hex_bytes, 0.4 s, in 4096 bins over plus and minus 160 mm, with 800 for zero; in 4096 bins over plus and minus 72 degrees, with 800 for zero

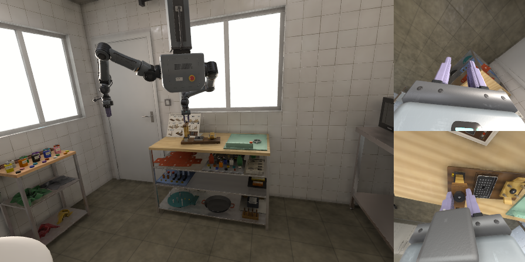R -140 430 2114, 0 100 0, 99 0 15, 32. L -752 239 1653, 0 100 0, -21 0 98, 40. Base. Camera 655, -2 25 97, 100 7 0

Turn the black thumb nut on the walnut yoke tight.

8057FC8008007FD350A95800800800800800800930800800800
